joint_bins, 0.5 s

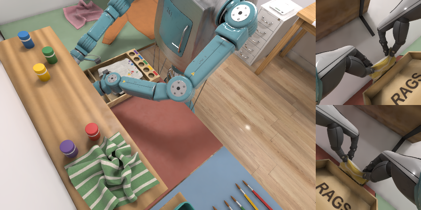R joints 41 19 -50 69 4 -16 46, 644 -78 108, 46 32 -83, 80 24 54, 0, tips 14 39 125, 22 52 126, 4 57 124. L joints 55 14 -80 67 -24 -36 99, 638 7 107, 50 -25 -83, -83 13 -54, 0, tips 15 -40 124, 21 -54 127, 5 -56 124. Torso joints 351. Base. Camera 631 557 866, -35 -39 -85, -84 52 11

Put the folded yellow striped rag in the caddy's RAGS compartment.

121 138 123 144 133 122 127 0 128 128 128 128 128 128 128 128 128 119 133 128 146 130 113 124 0 128 128 128 128 128 128 128 128 128 128 128 128 128
